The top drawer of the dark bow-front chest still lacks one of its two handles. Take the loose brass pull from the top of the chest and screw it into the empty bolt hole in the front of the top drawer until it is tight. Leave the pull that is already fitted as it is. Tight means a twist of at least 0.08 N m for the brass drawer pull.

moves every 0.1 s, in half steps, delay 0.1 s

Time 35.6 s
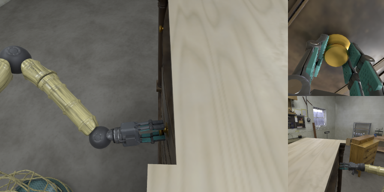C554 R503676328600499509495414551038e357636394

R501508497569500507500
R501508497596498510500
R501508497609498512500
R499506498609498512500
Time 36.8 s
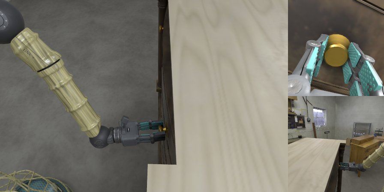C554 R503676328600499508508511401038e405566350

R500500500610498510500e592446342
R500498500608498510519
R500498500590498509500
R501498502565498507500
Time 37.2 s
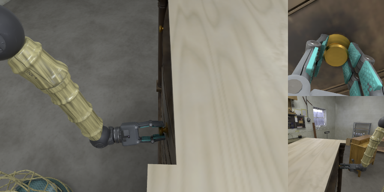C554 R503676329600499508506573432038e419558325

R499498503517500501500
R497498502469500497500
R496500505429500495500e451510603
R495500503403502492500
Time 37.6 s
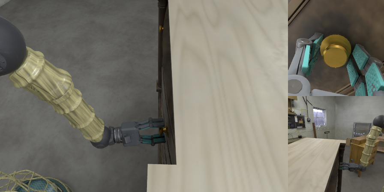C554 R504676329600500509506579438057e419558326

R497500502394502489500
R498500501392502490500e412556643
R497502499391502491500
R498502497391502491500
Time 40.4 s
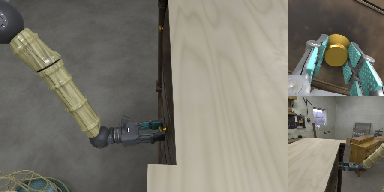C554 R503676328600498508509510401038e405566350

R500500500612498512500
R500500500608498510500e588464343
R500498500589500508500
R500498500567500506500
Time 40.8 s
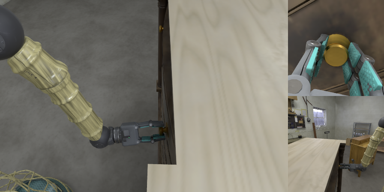C554 R503676329600499509506579439038e423557319

R499498503538500503500
hold
hold
R500498500506500501519
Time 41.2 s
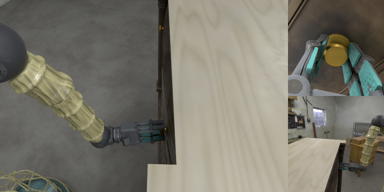C554 R503675329600499508504591458038e426557313

R500498500
R500500500484500498500
R498500501455500497500e470502563
R497500502425500495500
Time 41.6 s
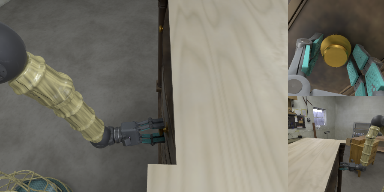C554 R504676328600499508505589456057e425557314

R497500502403502492500
R497500502392502490500e415542653
R497500502392502490500
R497500499392502490500
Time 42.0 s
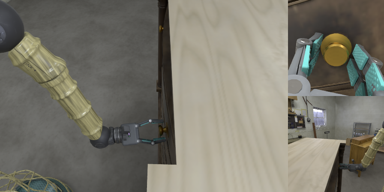C554 R503676329600499509509531405057e405566350

R497500499397502490500e414578623
R498502501421502493500
R498500501449504496500
R499500498463502496500
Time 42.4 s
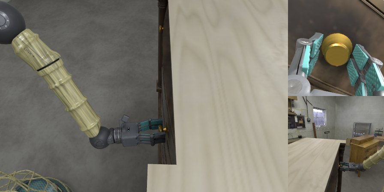C554 R503676329600500509509464407057e391580370

R499500498466502496500
R499502498464502497500
R498500501459502496500
R497500499433502494500
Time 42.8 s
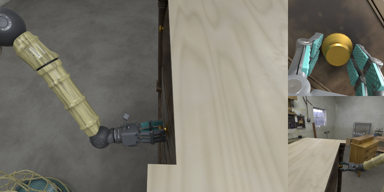C554 R503677328600499509507439421057e384589378

R497500499406500493500e430602561
R497500499395502491500
R499500498392502490492
R499502498392502490500
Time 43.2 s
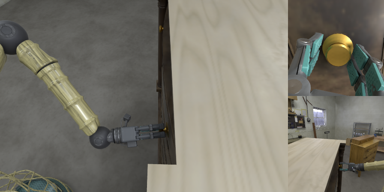C554 R503677328600500509502402480057e368614390

R499500498397502490481
R497500499415502492500
R499508498443502495500
R498510497490500499500
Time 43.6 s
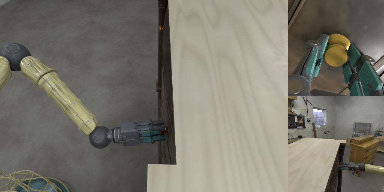C554 R504676328600499509495412548038e357637393

R499510498537500504500
R499510498575500508500
R499508498598498509500
R499508498608498510500
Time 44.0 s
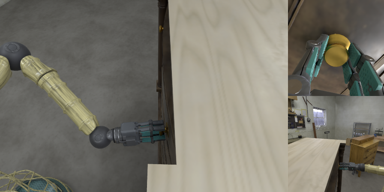C554 R504676328600499509497401515038e365620391

R499508498610500510500
R499506498610500513500
R497506499610498513500
R498506501610498510500e593376412
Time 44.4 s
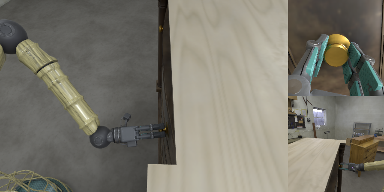C554 R503676328600499508504421438038e381592380

R500504500610498510500
R500504500610498513500
R500502500610498513500
R500502500610498510500e595420365
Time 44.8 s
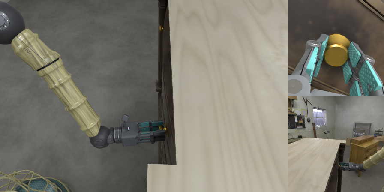C554 R503676328600499508508492401038e401569357

R500500500610498510500
R500500500610498510500
R500500500608498510519e585466342
R500498500588500509500
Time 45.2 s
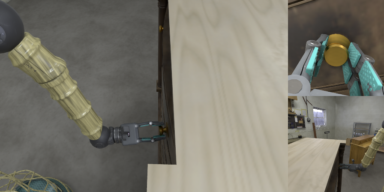C554 R503676329600499509507568427038e420558325

R499498498559500506500
R497498502513498501500
R496498505466498496500
R496498505425500492500e448512609
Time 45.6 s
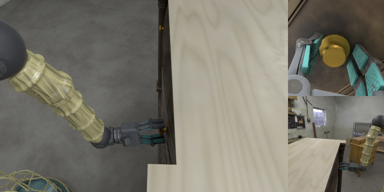C554 R504676328600500509504588452057e424557316

R495498503402502491500
R497498502393502492500
R498502501391502491500e411558644
R500502500392502490500
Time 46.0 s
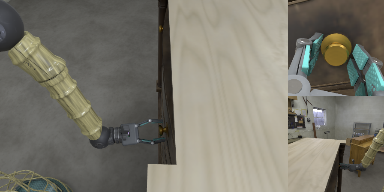C554 R503676329600500509509537408057e409563344

R500502500392504490500
R498500501391504488500e410596613
R496500501391502488500
R496500498392502490500
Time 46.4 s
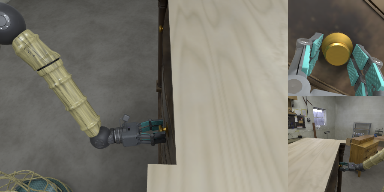C554 R504677328600499509508456411057e390581371

R498500497392504490500
R499502498392504490500
R499502498391502488492
R499500498391502488500
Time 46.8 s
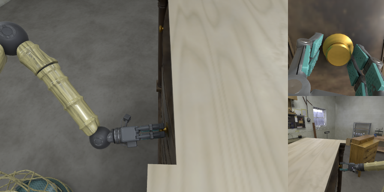C554 R504677328600500509501402482057e368616390

R499500498395504491482
R497500499415502492500
R498508497443502495500
R498510497490502499500
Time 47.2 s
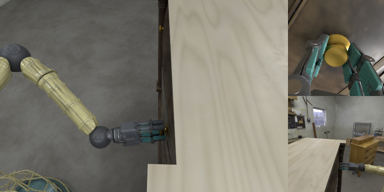C554 R503676328600499509495414550038e356638393

R498510497531500503500
R498508497544500504500
R498508497541500504500
R499508498539500505500
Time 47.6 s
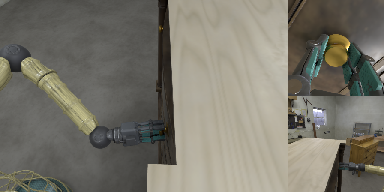C554 R503676328600499509496406534038e360629393

R499508498538500506500
R499508498537500504500
R499508498542500506500
R499508498568498508500
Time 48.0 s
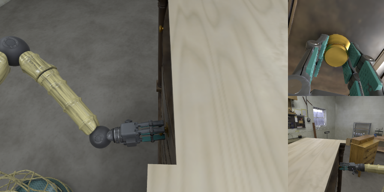C554 R503676328600499509498401510038e364622392

R499508498596498510500
R499506498609498512500
R499506498612500512500
R499506498610500513500e591374413
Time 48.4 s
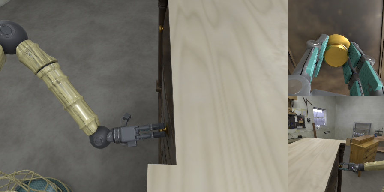C554 R503676328600498509504420440038e381592380

R499506498612498512500
R499504498612498512500
R500504500610498513500e594406375
R500502500610498510500
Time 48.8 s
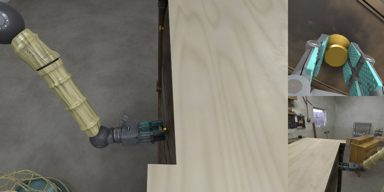C554 R503676328600499508508492401038e401569357

R500502500610498510500e594434353
R500502500612498512500
R500500500609498512500
R500500500588500509500e568482368
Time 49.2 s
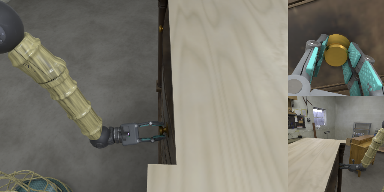C554 R503676329600499509507560421038e415559333

R498500501564500505500
R498500501536500503500
hold
hold
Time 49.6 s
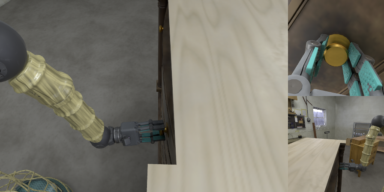C554 R503675329600499508504591458038e426557312

R500498500506500501519
R500498500
R500498500483500499500
R498498501455500497500
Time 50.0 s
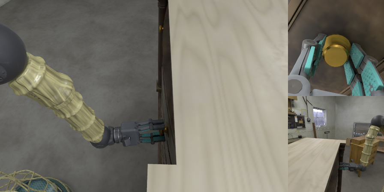C554 R504676328600500508504591459058e425557314

R496500505425500492500e446510610
R495500503402502491500
R497500502392502490500e416542652
R498500501391502491500
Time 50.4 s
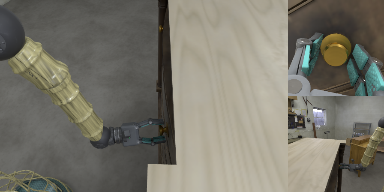C554 R503676329600499509508550414057e410562342

R497502499392502490500
R496502501392502490500e409582626
R497502502391504491500
R497500499391504488500
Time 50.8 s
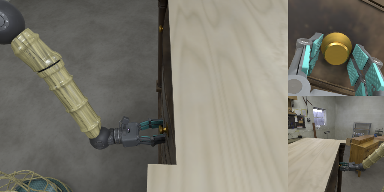C554 R503677328600500510509469405057e390580370

R497502499391502488500e415612588
R499502498392502490500
R499502498392504490500
R496502498390504490492
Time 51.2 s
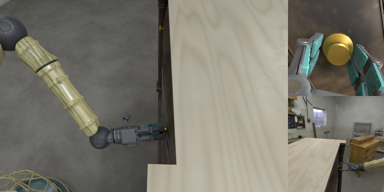C554 R504677328600500509504409459057e372606387

R496502498390502490500
R498500497397502490478
R499502498415502492500
R499508498442502496500
